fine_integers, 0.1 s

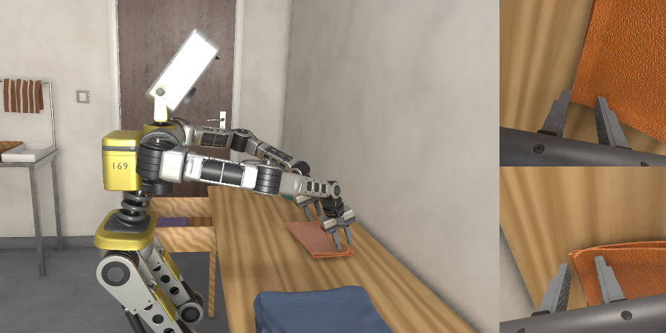R 659 -75 815, 38 5 -92, -92 -11 -38, 32. L 627 170 815, 37 5 -93, -92 -12 -38, 32. Base. Camera 171 -1209 1363, 13 96 -24, 99 -12 5
65903,-7531,81489,-21177,18686,-3667,3201,62655,16958,81470,-21289,18588,-3622,3200,0,0,0

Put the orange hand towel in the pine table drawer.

66420,-7494,82480,-21067,18579,-3863,3201,63161,16992,82457,-21111,18431,-3858,3200,0,1,2
